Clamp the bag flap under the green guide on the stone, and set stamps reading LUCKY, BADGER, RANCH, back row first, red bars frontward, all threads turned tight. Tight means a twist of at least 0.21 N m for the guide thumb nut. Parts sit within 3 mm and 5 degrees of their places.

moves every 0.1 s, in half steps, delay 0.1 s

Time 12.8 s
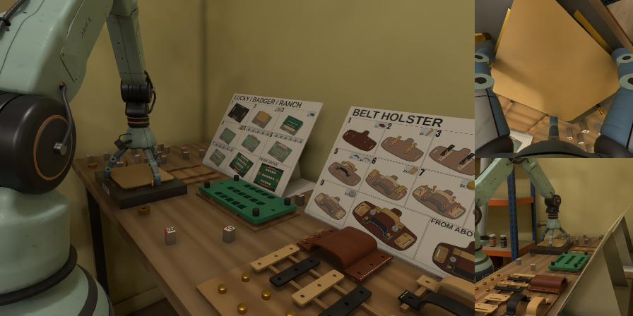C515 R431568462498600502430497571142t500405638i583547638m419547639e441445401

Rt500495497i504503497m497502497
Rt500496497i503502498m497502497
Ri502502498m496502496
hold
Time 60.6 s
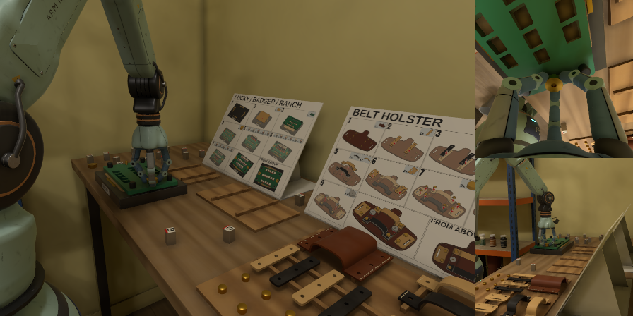C515 R446564441500600500593500463023t500481646i517509646m484511646e444439380

R500500497500618500500
R499500498500610500500
R499500498499568498500
R499500498499522498500
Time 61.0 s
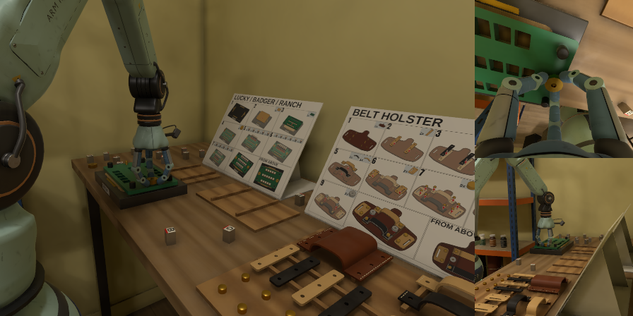C515 R446564441499600500531500405023t500481646i517509646m484511646e444439380

R499500498500504500500
hold
Rt500509496i487496494m512491494
R499500498500498500500t500503498i495499498m504497498
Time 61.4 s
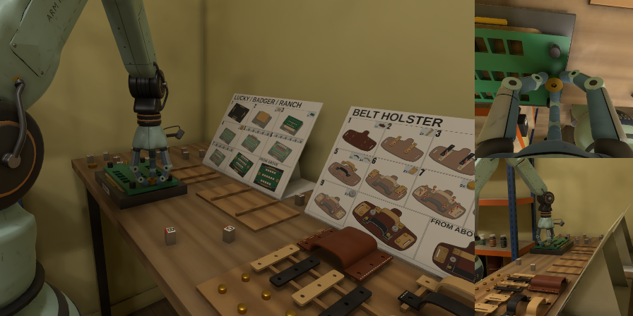C515 R446564441499600500521500402023t500481646i518509646m484511646e444439380

R499500498500496500500t500499500i501501500m499501500
R499500498500494500500t500497500i503502500m497502500
R499500498500486500500t500496500i504503500m496503500
R500500500500446500500t500494500i504504500m494502500
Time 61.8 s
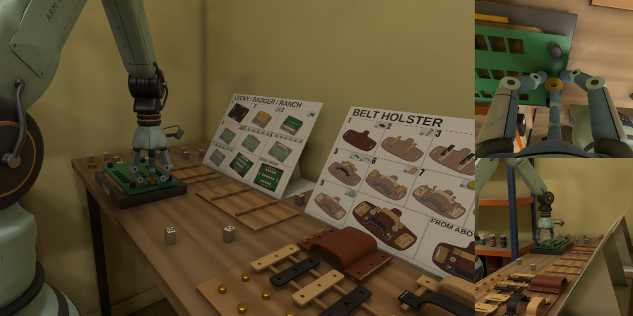C515 R446564440499600500524500403028t500478646i520510646m482512646e444439380

R500500500500404500500t500495500m496501500
R500500500500388500500
R500498500500386500500t500499500
R500498500500384500500t500501500
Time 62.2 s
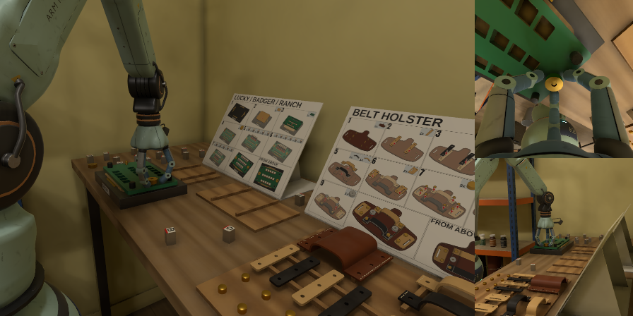C515 R445563440500600500581500442037t500473646i523513646m478514646e444439380

R500500500500384500500t500501500
R500500500498384501500
R501500502498382501500
R501500502500384500500
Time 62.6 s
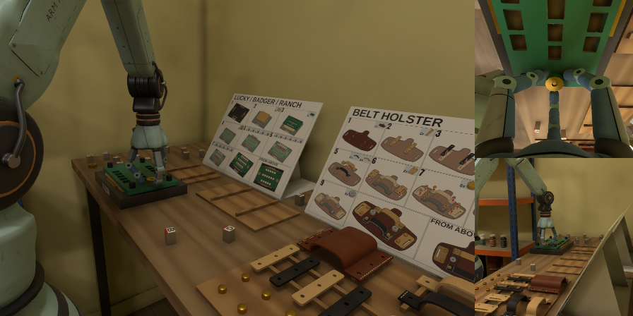C515 R445563440500600499597500526037t500474646i523513646m478514646e444439380

R500500500500384500500
R499500498500384500500
R500500500500386500500
R500500500500384500500
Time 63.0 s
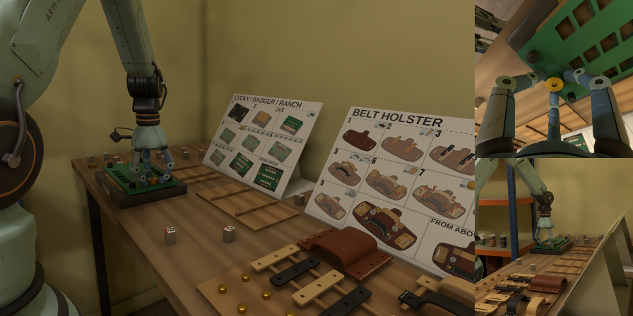C515 R446563440501600500541500591037t500474646i523513646m478514646e444439380

R500500500498384501500
R500500500498382501500
R500500500500384500500
R500500500500386500500
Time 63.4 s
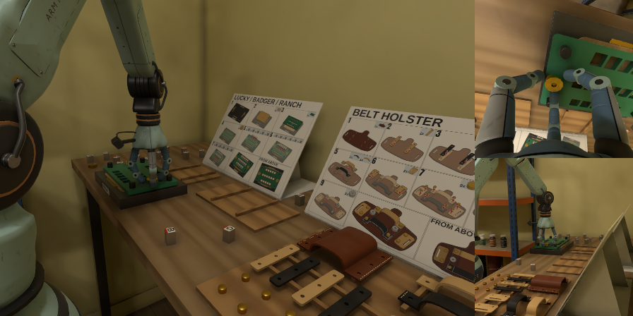C515 R446563440500600500456500590037t500474646i523513646m478514646e444439380

R500500500500384500500
R500500500500384500500
R500500500500384500500
R500500500500386500500
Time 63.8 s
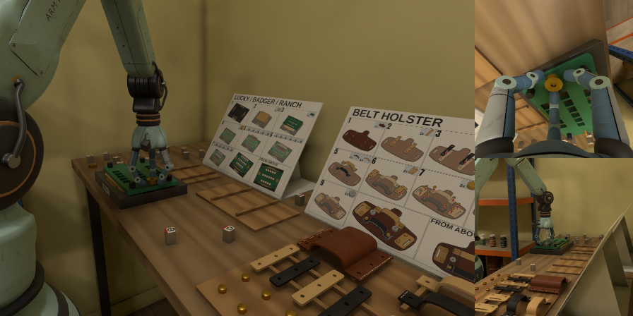C515 R446563440500600501406500533037t500474646i523513646m478514646e444439380

R500500500500384500500
R500500500500386500500
R500500500500384500500
R500500500500382500500
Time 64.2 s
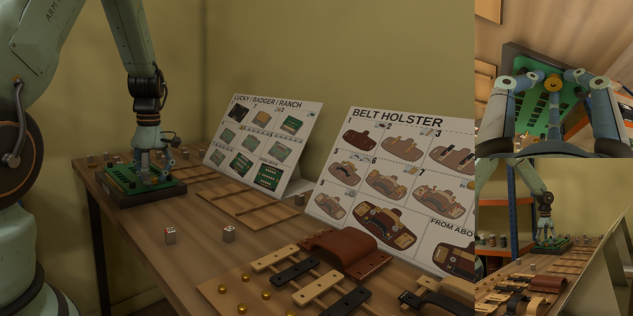C515 R446563440499600501420500440037t500474646i523513646m478514646e444439380

R500500500500392500500t500504500i496498500m503497500
R500500500500428500500
R500500500500468500500t500504500m504497500
Rt500504500i496498500m504498500
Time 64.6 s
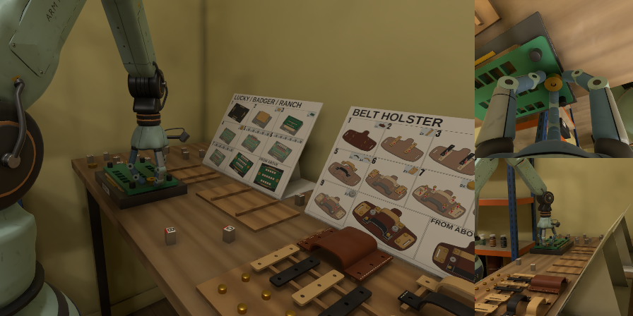C515 R446563440499600500473500404031t500477646i520512646m480512646e444439380

R500500500500506500500t500504500i496498500m504498500
R500500500500550500500t500499500i496498500m504498500
R500500500500594500500t500501500i499500500m501499500
R500500500500614500500t500506498i493497497m506496497
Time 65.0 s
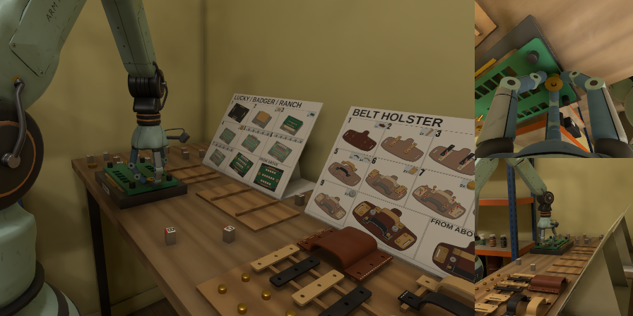C515 R445563440499600500451500413027t500477647i518510647m483511647e444439380

R500500500500620500500t500512495i487493493m512492493
R500500500500620500500t500514494i483491491m516489491
R500500500500616500500
R500498500500618500500
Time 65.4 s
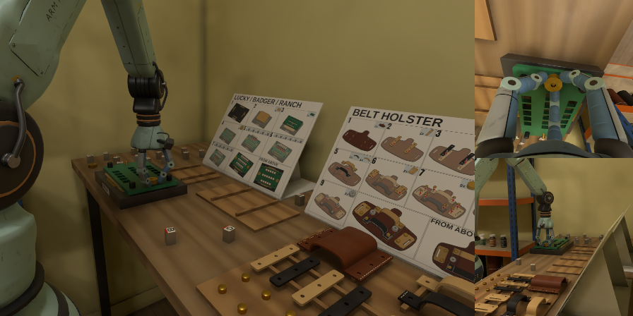C515 R445564440499600501401500483023t500480646i517509646m484511646e444439380

R500498500499618498500m515489491
R500500500499618498500
R500498500502618499500
R502498499502620499500
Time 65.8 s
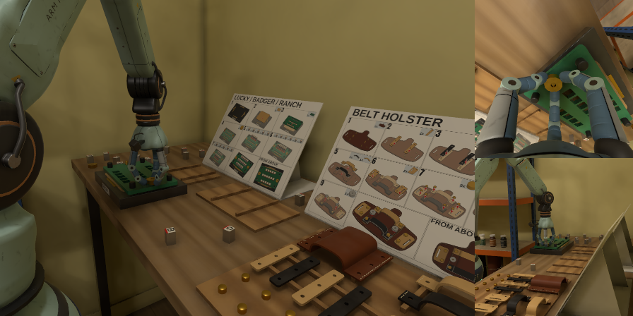C515 R445564440500600500425500566023t500480646i517509646m484511646e444439380

R502500499500620500500
R502500499500618500500
R502498499500618500500i483494492
R502500499500618500500
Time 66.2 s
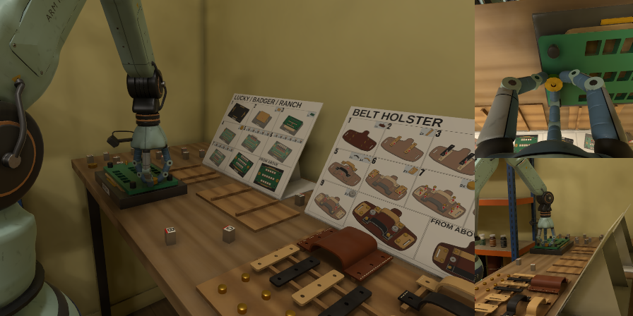C515 R445564441501600500505500600023t500481646i518509646m484511646e444439380

R502500499500618500500
R502500499500616500500
R500500497500618500500
R500500497502620499500
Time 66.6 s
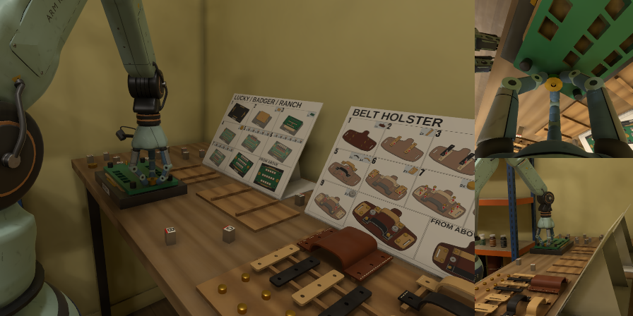C515 R446564441500600500581500558023t500481646i517509646m484511646e444439380

R500500497499618498500
R499500498500616500500
R499500498500618500500
R499500498500618500500
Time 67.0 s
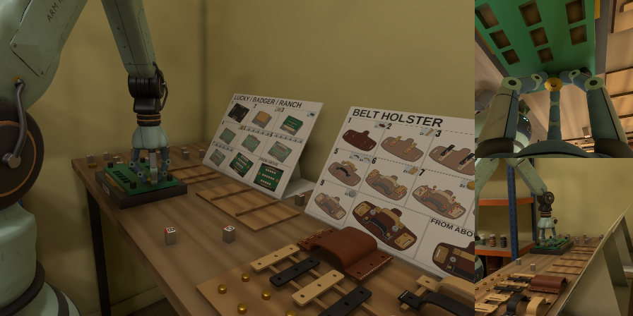C515 R446564441500600500596500473023t500481646i518509646m484511646e444439380

R499500498500616500500i483494492m514488492
R499500498500618500500
R499500498500612500500
R499500498500568500500
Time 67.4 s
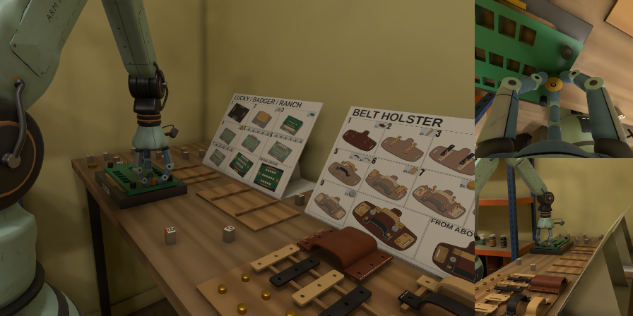C515 R446564440499600500540500408023t500480646i517509646m484511646e444439380

hold
R500500500499504498500
hold
hold
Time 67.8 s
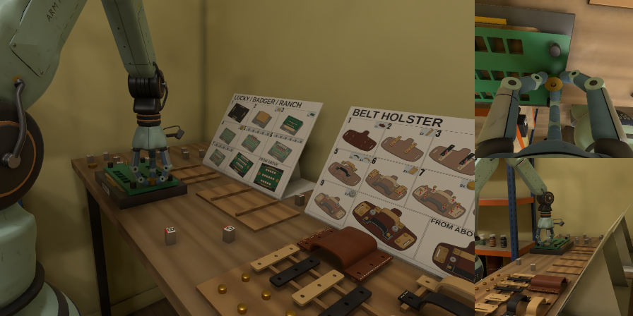C515 R446564440500600500521500402023t500480646i517509646m484511646e444439380

R500500500500498500500t500509496i487495494m510491494
Rt500503499i495498498m503497498
R500500500500496500500t500499500i501500500m499501500
R500500500500486500500t500497500i503502500m498502500
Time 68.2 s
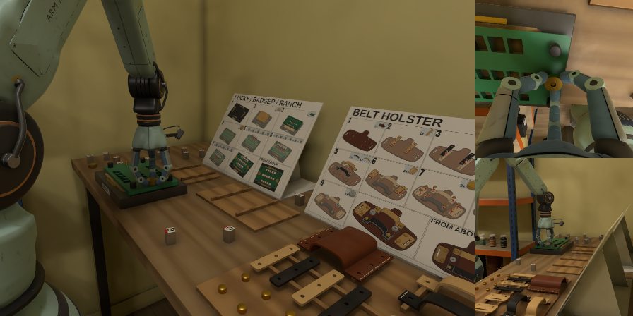C515 R446564440500600500522500402024t500480646i518510646m484511646e444439380

R499500498498446501500t500495500i504502500m496503500
R497500500498406501500t500494500i505503500m494502500
R500500500500388500500t500495500m495501500
R500500500500384500500t500498500i502501500
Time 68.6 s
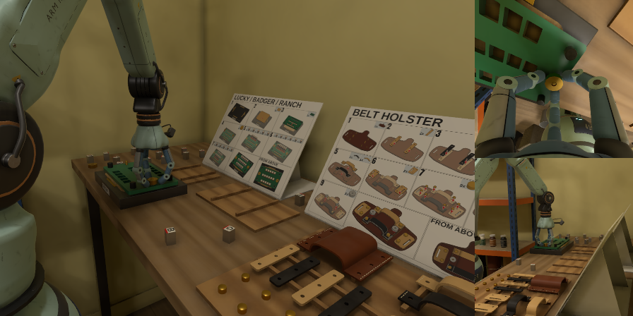C515 R445563440500600499566500425035t500474646i522512646m479514646e444439380

R500500500500384500500
R500500500500384500500t500501500
R500500500498384501500
R500500500498384501500
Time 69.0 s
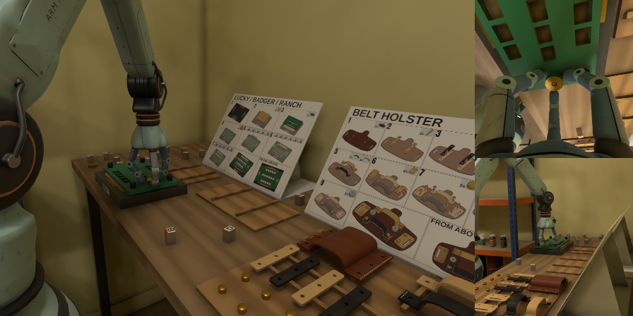C515 R445563440500600500600500504037t500473646i523513646m477514646e444439380

R501500502500384500500
R500500500500390500500t500505500i496498500m504497500
R500500500498426501500i500501500
R500500500500468500500t500505500i500501500
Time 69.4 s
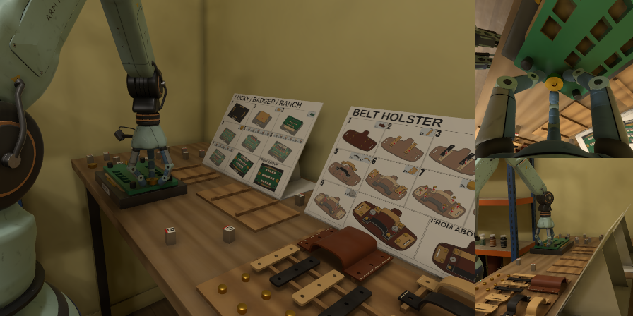C515 R446563440501600500565500576033t500476646i522512646m478513646e444439380

R500500500500492500500t500505500m504497500
R500500500500506500500t500505500m504498500
R500500500500542500500t500505500m500499500
R500500500500580500500t500503498i495497498m505497497
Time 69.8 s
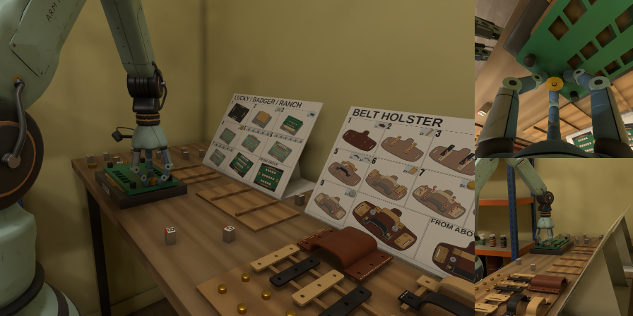C515 R446563440501600500561500579029t500480647i522513646m481511647e444439380

R500502503500596500500t500507496i490494496m510493495
R500502503500600500500t500512494i484491493m515491492
R500500503502600499500t500512494i487492494
R500500503502602499500
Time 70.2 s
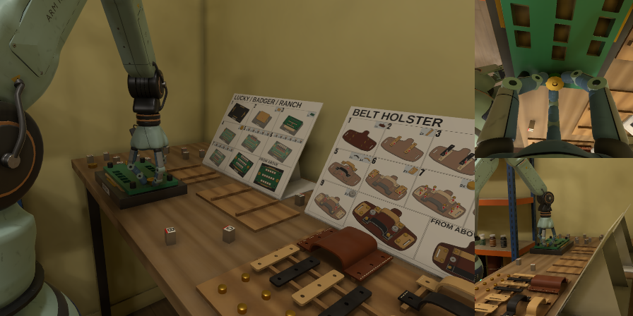C515 R445564440500600499599500515023t500481646i518511645m484509645e444439380

R501500502502600499500
R503500503500600500500
R503500503500600500500t500511495
R503500500502600499500
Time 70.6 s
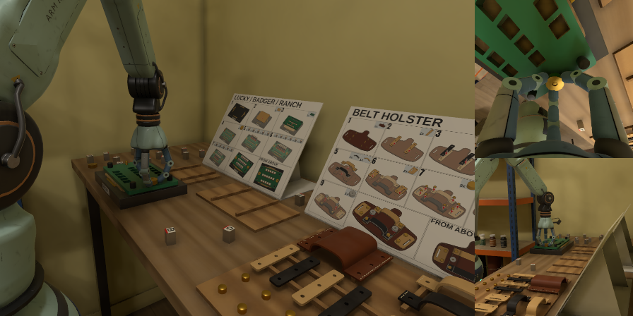C515 R445564440499600499582500442023t500482646i518511645m484508645e444439380

R503500500502600499500
R503500500500594500500
R503500500499560498500
hold
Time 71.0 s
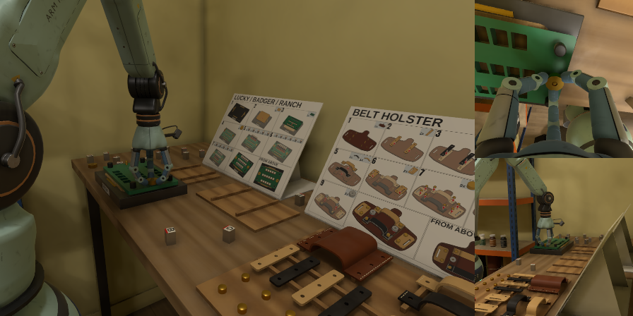C515 R445564440499600500526500403023t500481646i518510645m484508645e444439380

hold
R504500499500500500500
hold
Rt500509496i491494495m510495495
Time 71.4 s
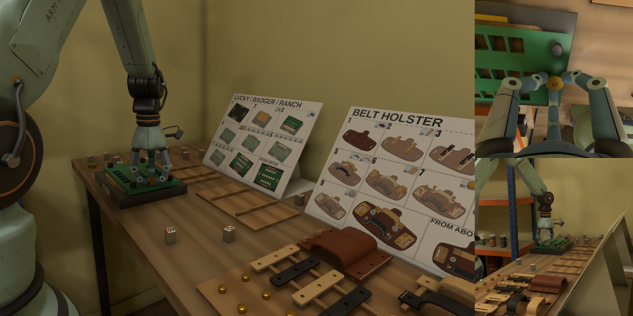C515 R445564441499600500522500402023t500481646i518511645m484508645e444439380

Rt500503499i497498499m504498499
Rt500499500i501501500m499501500
Rt500497500i503502500m498502500
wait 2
Ri498499500
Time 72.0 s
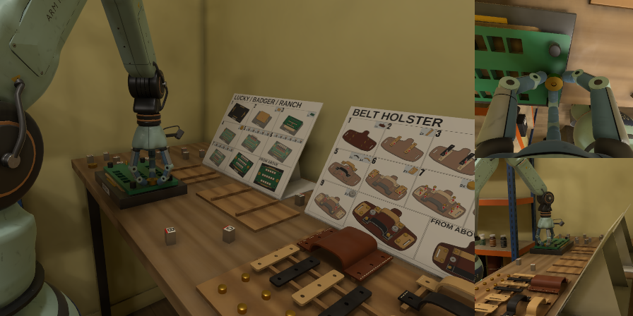C515 R446564440499600500522500402029t500478646i521512645m481510646e444439380

R500500500
hold
hold
R500486500
R500472500
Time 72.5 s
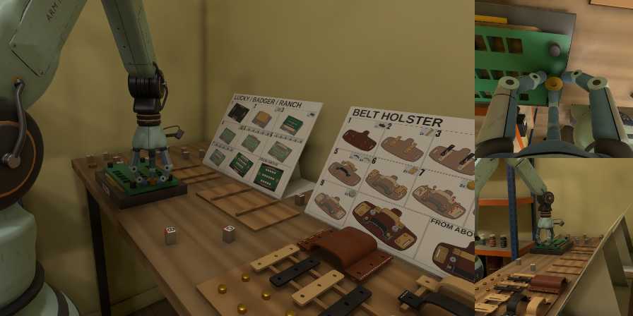C515 R446564440500600500522500402028t500478646i519511645m481510646e444439380

R500456500m501500499
R500448500t500498500i501500501m499501500
R500454500i502501501m498501500
R500468500i502501501m497502501
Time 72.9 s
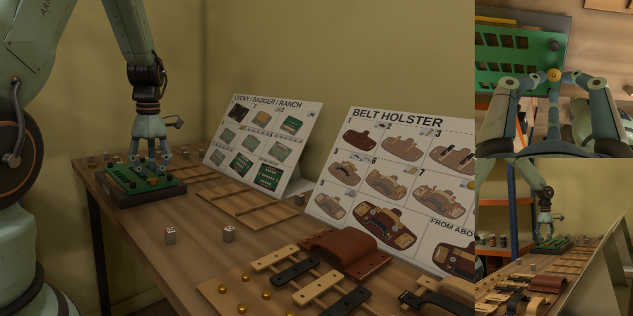C515 R446555440500600500522500402028t500478646i519511645m481510645e443436375

R500484500
Rt500499501i501501501
R500500500
Rt500499500
hold
B503504500
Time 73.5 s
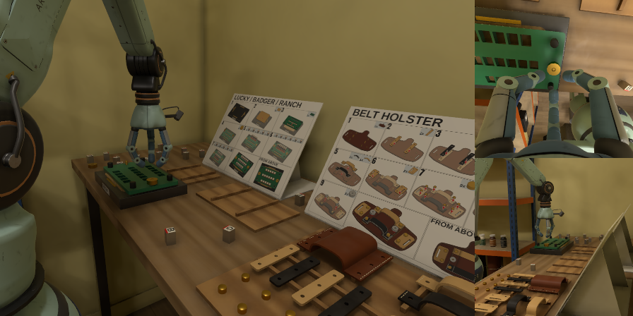C515 R445550440499600500522500402033t500475647i521513647m479512646e443435373

B509511500
B515519500
B519525500
B522529500
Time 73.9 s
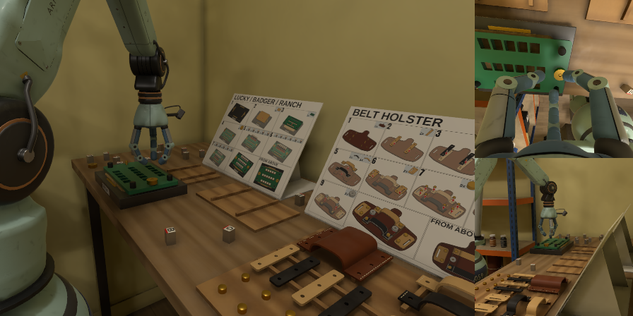C515 R446550448499600500522500402034t500475646i521513647m479512646e443434378

B524531501
B525532501
B524531500
B521527500
